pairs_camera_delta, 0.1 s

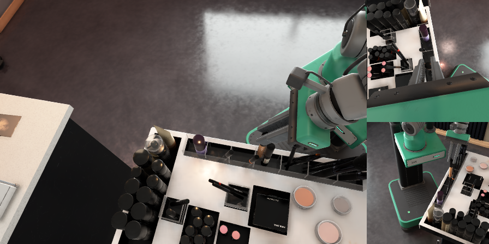R 177 27 550, -37 31 87, 22 -89 41, 16. Camera 685, -16 -44 -88

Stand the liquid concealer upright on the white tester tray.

position x=-7 y=-20 z=-40 rotation rx=+0.2 ry=+0.0 rz=+0.1 grip=-4
